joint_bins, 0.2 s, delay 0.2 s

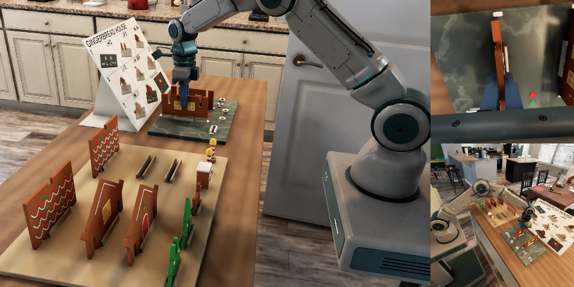R joints 18 48 -17 74 13 62 -35, 601 -294 76, -4 0 -100, -2 -100 0, 6. Torso joints 524. Base. Camera 363 773 513, 11 -88 -47, -99 -15 6

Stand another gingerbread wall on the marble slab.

128 128 129 128 129 127 128 1 128 128 128 128
